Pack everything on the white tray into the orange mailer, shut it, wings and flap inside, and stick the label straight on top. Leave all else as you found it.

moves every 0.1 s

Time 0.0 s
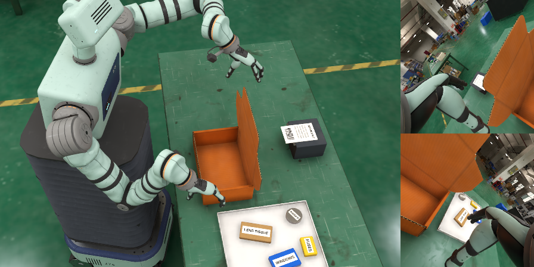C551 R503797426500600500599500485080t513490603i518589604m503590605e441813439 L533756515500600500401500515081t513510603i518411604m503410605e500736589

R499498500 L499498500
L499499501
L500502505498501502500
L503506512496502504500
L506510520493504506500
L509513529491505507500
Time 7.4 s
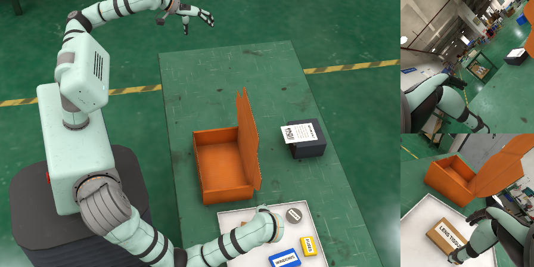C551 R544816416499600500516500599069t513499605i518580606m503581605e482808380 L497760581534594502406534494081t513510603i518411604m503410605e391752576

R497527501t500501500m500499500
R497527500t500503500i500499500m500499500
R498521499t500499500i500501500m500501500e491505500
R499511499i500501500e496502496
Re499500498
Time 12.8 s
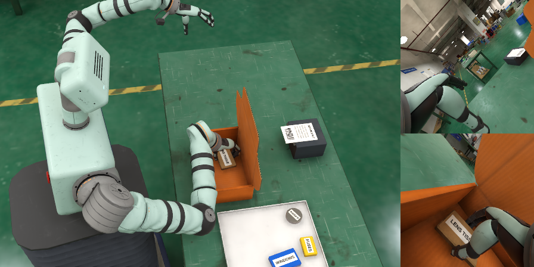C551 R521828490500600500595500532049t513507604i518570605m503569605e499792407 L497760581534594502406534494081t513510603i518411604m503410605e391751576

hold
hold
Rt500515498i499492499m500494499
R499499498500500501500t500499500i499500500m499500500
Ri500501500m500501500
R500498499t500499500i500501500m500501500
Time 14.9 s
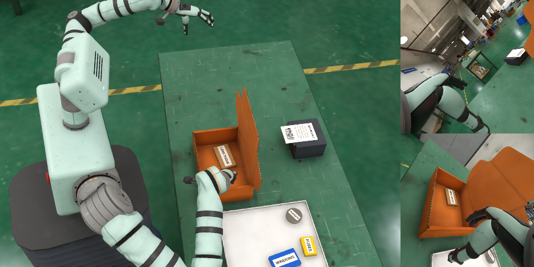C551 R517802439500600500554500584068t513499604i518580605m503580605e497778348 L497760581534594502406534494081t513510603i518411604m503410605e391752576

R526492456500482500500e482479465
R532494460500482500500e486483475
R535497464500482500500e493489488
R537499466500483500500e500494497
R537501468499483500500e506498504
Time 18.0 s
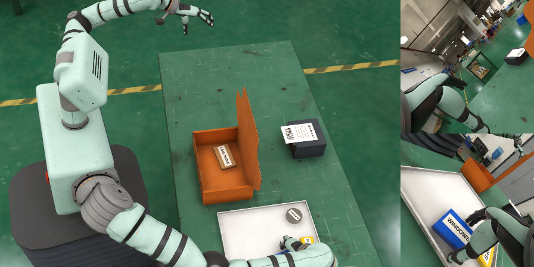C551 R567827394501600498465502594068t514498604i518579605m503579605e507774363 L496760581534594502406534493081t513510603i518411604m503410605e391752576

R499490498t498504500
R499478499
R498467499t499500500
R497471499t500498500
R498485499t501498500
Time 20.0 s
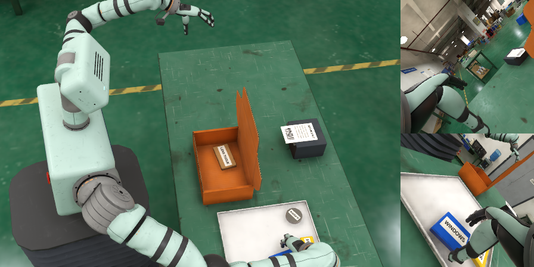C551 R567824393500600500465500594066t513500605i518579605m503579605e507773361 L497760581534594502406534494081t513510603i518411604m503410605e391752576

R499514500500500500500
R498507500
hold
hold
hold
Rt500504500i500494500m500494500
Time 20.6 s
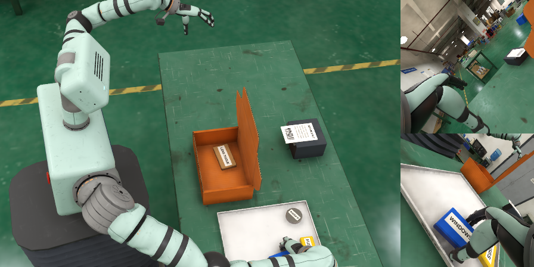C551 R567828394500600500465500594065t513501605i518579605m503579605e507775363 L497760581534594502406534494081t513510603i518411604m503410605e391752576

Rt500510500i500488500m500489500
Rt500511500i500488500m500488500
Rt500510500i500495500m500495500
Rt500504500m500499500
Rt501516498i500490499m500496499
Rt502527495i500482497m500491498
Rt502530494i499480497m500490498
R499491499t502531493i499478496m500488497
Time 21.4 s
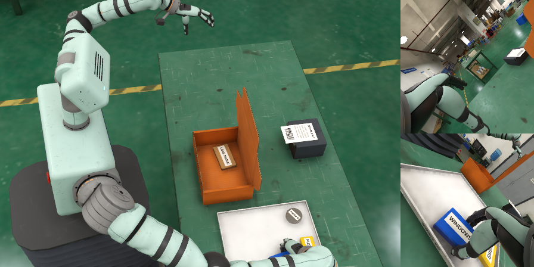C551 R567828394500600500465500594049t513508605i518570605m503570605e507775363 L497760581534594502406534494081t513510603i518411604m503410605e391752576

R499478498
R495468501500504500500
R486463507500511500500m501488498
R477464513500516500500
R471468516501518500500
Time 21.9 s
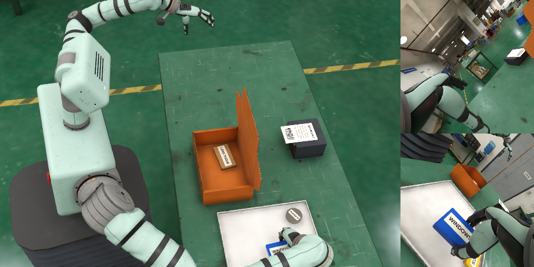C551 R563814396501600499475501597049t513508605i517569605m503570605e501772350 L497760581534594502406534494081t513510603i518411604m503410605e391752576

R468473518501518501500
R468477520501518501500
R469480522501518501500
R469482522502518501500t501530494i500480497m500489498
R470484522502518500500
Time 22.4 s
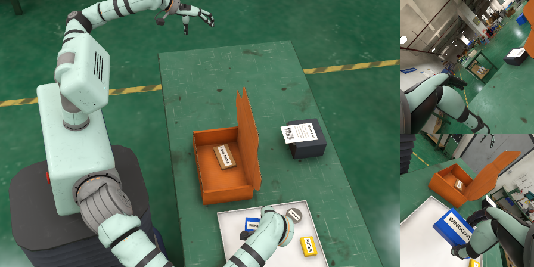C551 R546801407501600499510501599049t513508605i518569605m504570605e491768336 L497760581534594502406534494081t513510603i518411604m503410605e391752576

R471487524501518500500
R472490525501518501500
R473492526501517501500
R476495528501517501500e509504510
R479498530500518500500t502529494i499481497
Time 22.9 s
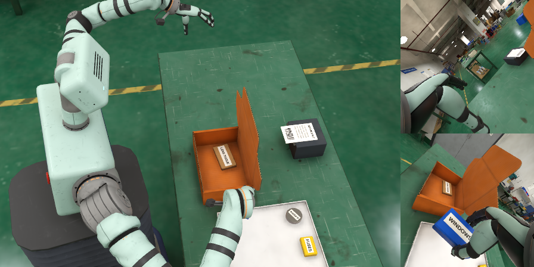C551 R530796422500600499546501589049t512508605i518569605m504570605e492766335 L497760581534594502406534494081t513510603i518411604m503410605e391752576

R483500531500518500500
R487501532501518500500
R490503532501518500500
R494503532501518500500
R497504532501518500500e519515542
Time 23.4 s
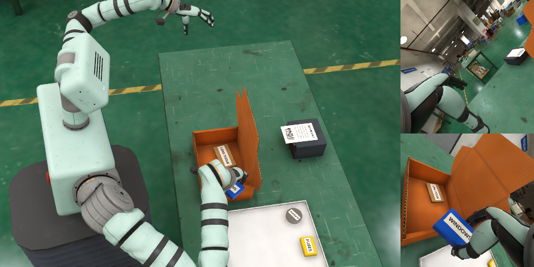C551 R524798440500600499574500567049t512508605i518569605m503570605e503771352 L497760581534594502406534493081t513510603i518411604m503410605e391752576

R499505532501518500500
R501506531500518500500
R503507530500518500500
R503506526501516500500
R502504519501512500500
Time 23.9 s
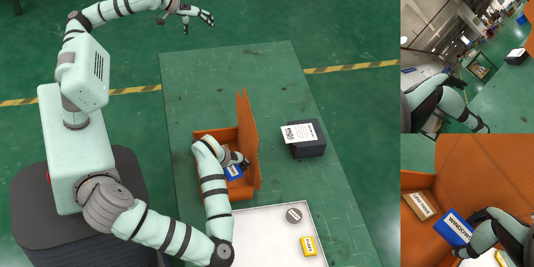C551 R525802458500600500592500539049t512508605i518569605m503570605e510776376 L497760581534594502406534493081t513510603i518411604m503410605e391752576

R501502511500508500500
R500500504
hold
hold
hold
hold
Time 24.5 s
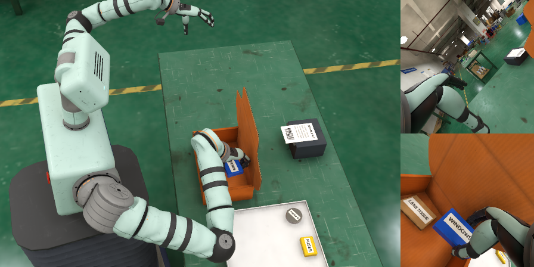C551 R525803461500600500595500532049t512508605i518569605m503570605e511777381 L497760581534594502406534494081t513510603i518411604m503410605e391752576

hold
R500499498
hold
hold
hold
R499512499t503529494
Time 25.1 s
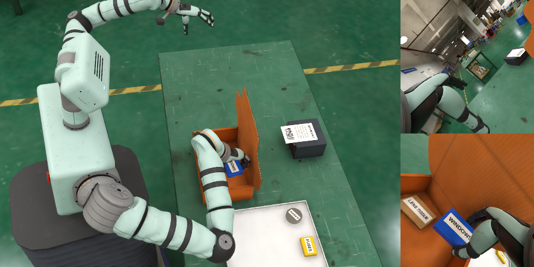C551 R526803461500600499595501532049t512508605i518569605m503570605e511777380 L497760581534594502406534494081t513510603i518411604m503410605e391752576

R499528499501500499500
R499539499
R499544499
R499539498
R499530498
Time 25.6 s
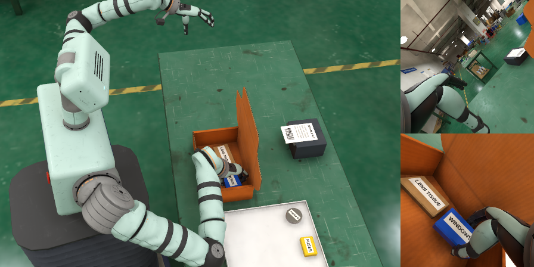C551 R526826461500600500595500532049t513508605i518569605m503570605e504787378 L497760581534594502406534494081t513510603i518411604m503410605e391752576

R499516499
hold
hold
R500499499500501500500t501522497i499485498m500492499
Rt500507500i500495500m500497500
Rt500499500i500501500m500501500
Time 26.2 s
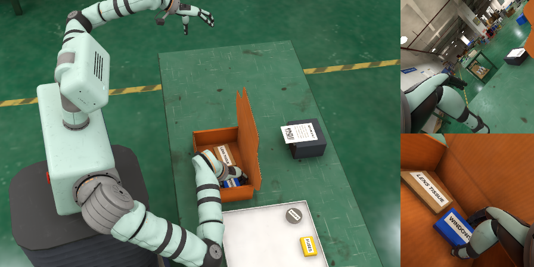C551 R526829461500600500595500532051t513506605i518570605m503570605e503789378 L497760581534594502406534494081t513510603i518411604m503410605e391752576

R500498499t500499500m500501500
R500497499t500499500i500502500m500502500
R499494499t500499500i500502500m500503500
R499482498t500495500i500506500m500506500
R499469497t500494500i500507500m500508500e508488500
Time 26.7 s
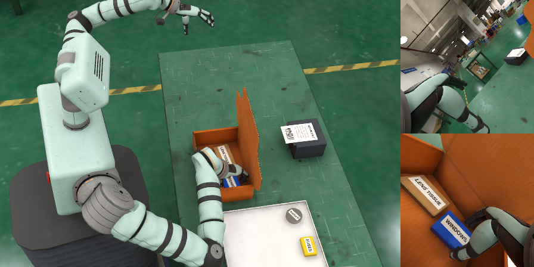C551 R526823460500600500595500532060t513502605i518575605m503575606e504788378 L497760581534594502406534494081t513510603i518411604m503410605e391752576

R495460489500502501500t500496500i500505500e509485496
R492456479500504501500t500499500i500501500e508485490
R490459468500505500500t500501500m500499500e506483481
R491465460499505500500
R497472455499505500500
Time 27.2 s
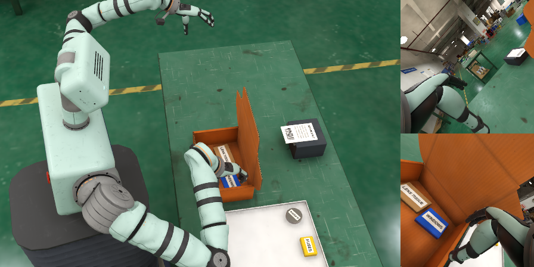C551 R522802445501600501597499525065t513500605i518577605m503578605e507778369 L497760581534594502406534494081t513510603i518411604m503410605e391752576

R504479452500505500500
R515489452499504501500
R525499455499503501500
R533505461500504500500e479497468
R539508466500504500500e483500478
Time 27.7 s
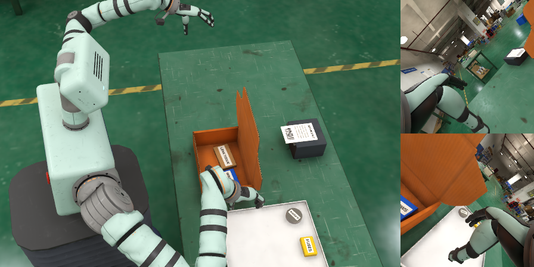C551 R535800422500600501598500517064t513501605i518577605m503578606e499771346 L497760581534594502406534494081t513510603i518411604m503410605e391752576

R542510470499503500500
R545510474499502499500
R547508477500502499500
R547505480500502499500
R548502483500502499500
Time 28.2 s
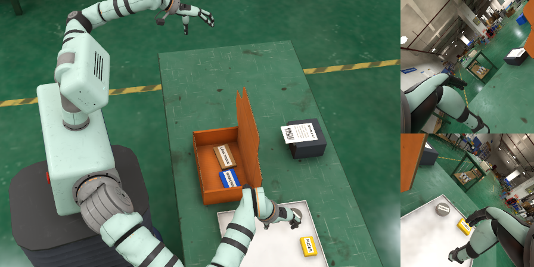C551 R561805409499600500599501514064t513501605i518577605m503578606e497771343 L497760581534594502406534494081t513510603i518411604m503410605e391752576

R549501485500502499500
R549506488
R545513491
R530520494500499499500
R513522497
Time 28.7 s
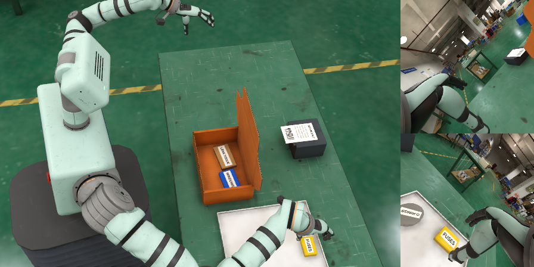C551 R583813404498600500599502513064t513501605i518577605m503578606e503773353 L497760581534594502406534494081t513510603i518411604m503410605e391752576

R503514499500499498500
hold
hold
hold
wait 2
R499499500
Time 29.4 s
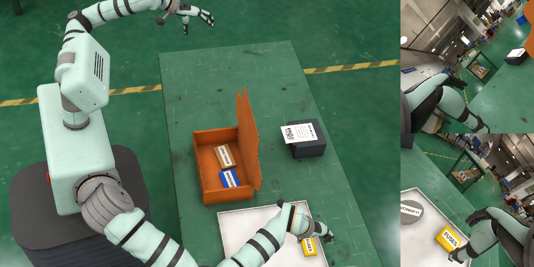C551 R584815404500600500599500514064t513501605i518577605m503578606e503774353 L497760581534594502406534494081t513510603i518411604m503410605e391752576

R499498501
hold
hold
hold
R499506499t500504500i500496500m500495500
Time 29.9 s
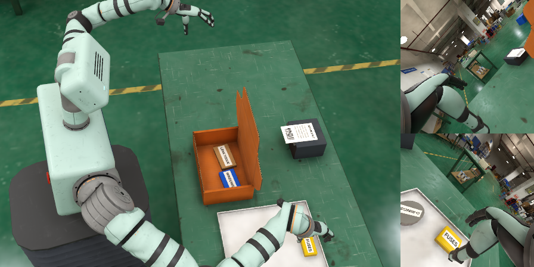C551 R584816404500600500599500514064t513501605i518577605m503578606e503774354 L497760581534594502406534494081t513510603i518411604m503410605e391752576

R499515499
R499520499t500504500i500496500m500495500
R499522499501499500500t500504500i500497500m500497500
R499519499m500499500
R498514500t500511500i500493500m500496500
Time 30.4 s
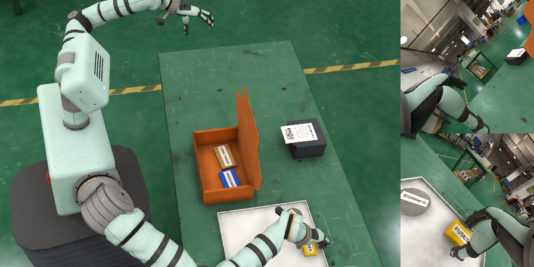C551 R584826404500600501599500515053t513506605i518572605m503572606e501779355 L497760581534594502406534494081t513510603i518411604m503410605e391752576

R499507500t500501500i500499500m500499500
hold
Rm500504500
R500500499
Rt500502500i500497500m500498500
Rt500508500i500492500m500492501
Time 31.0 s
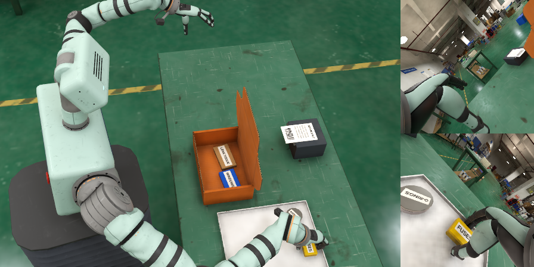C551 R583828404500600501599500515047t513508605i518569605m504567605e501780356 L497760581534594502406534494081t513510603i518411604m503410605e391752576

Rt500512500i500488500m500489501
Rt500512500i500489500m500495500
Rt500499500i500497500m500500499
Rt500510498i500494498m500495498
Rt501522494i499487496m500491497
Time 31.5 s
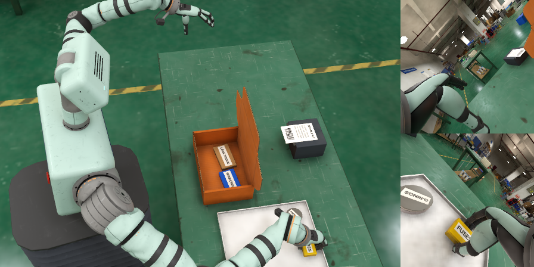C551 R584828404500600501599500515036t513513605i518562606m503562605e501780356 L497760581534594502406534494081t513510603i518411604m503410605e391752576

Rt503532490i499482494m500489497
R499496500t503530491
R499484500499500500500t503530491i500480495m500488497
R497472500
R484467506
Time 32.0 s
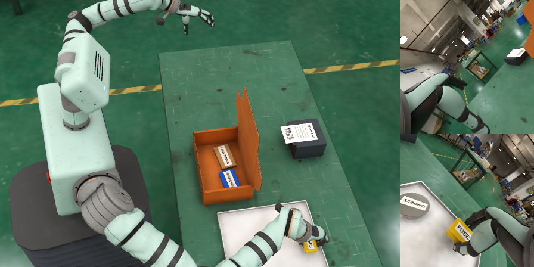C551 R582820405500600500599500515034t513514605i518561606m503561605e502778355 L497760581534594502406534494081t513510603i518411604m503410605e391752576

R470467512
R461470515
R458473517t502528492i499482495
R457476517i499483495m501489497
R456478517t502527492
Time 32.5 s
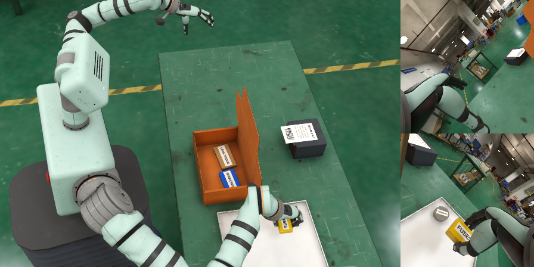C551 R563807413501600500599499515034t513514605i518561606m503561606e499774347 L497760581534594502406534494081t513510603i518411604m503410605e391752576

R456478517
R455478516i499484495
R454477515
R455478515
R458481521
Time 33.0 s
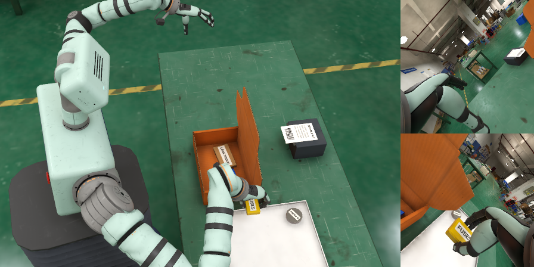C551 R536794423501600500599499515034t513514605i518561605m504561606e501769347 L497760581534594502406534494081t513510603i518411604m503410605e391752576

R462486528
R469493538
R477498545
R483502548500499501500
R486505549e515503553
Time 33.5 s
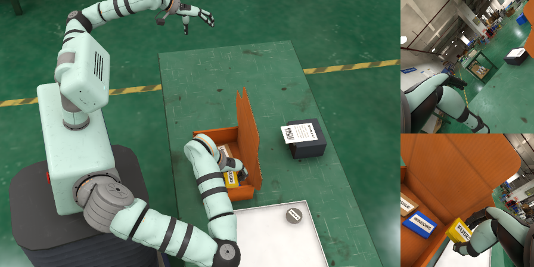C551 R523793446500600499599500515034t513514605i518561605m504561606e513765368 L497760581534594502406534493081t513510603i518411604m503410605e391752576

R488506549e510507553
R491507548e505508552
R494509548e499510550
R497510549e494512548
R499511548e490513545
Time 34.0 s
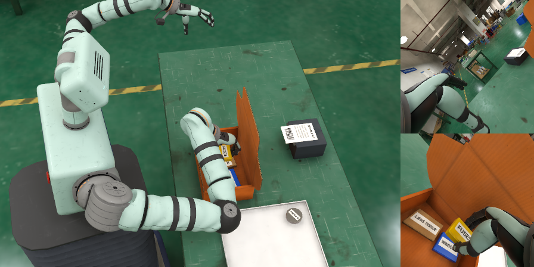C551 R519799474499600499599501515034t513514605i518561605m504561606e515768397 L497760581534594502406534493081t513510603i518411604m503410605e391751576

R501513546
R503511538
R504508527
R502503513
hold
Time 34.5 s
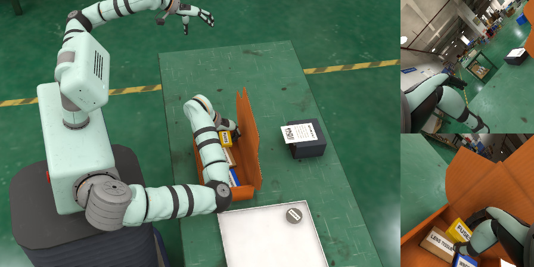C551 R521804490500600499599501515034t513514605i518561605m504561606e510771413 L497760581534594502406534493081t513510603i518411604m503410605e391751576

R500499498
hold
R500501499
R500511499
R500522498501500499500
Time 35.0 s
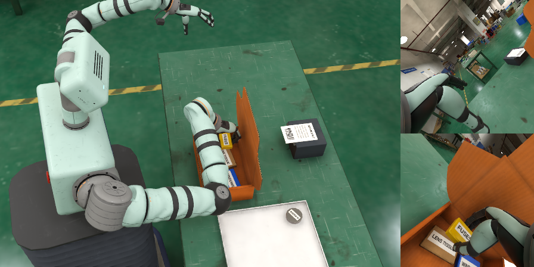C551 R521808490500600500599500515034t513514605i518561605m504561606e509773413 L497760581534594502406534493081t513510603i518411604m503410605e391751576

R499532497
R499537497
R499533498
R499524499
R499512499
